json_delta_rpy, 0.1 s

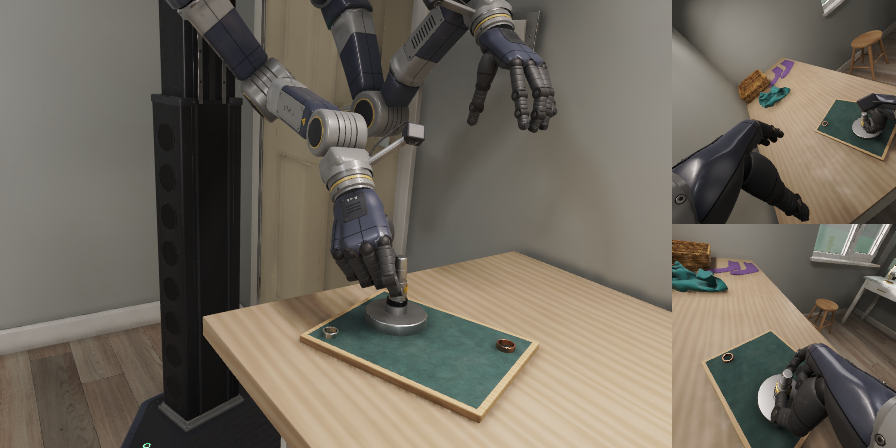R 553 -160 53, 38 25 -89, 55 -84 0, 10, tips 17 29 107, 18 63 108, 7 45 62, -10 43 56, -22 42 50. L 548 69 260, 3 -10 -99, -91 41 -7, 96, tips 15 12 123, 21 -106 124, 4 -106 125, -13 -107 122, -28 -104 102. Base. Camera 888 -683 323, -62 73 -29, 75 66 6

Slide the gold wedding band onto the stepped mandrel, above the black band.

{"right": {"position": {"x": -0.4, "y": 0.0, "z": -0.4}, "grip": 0.00}}
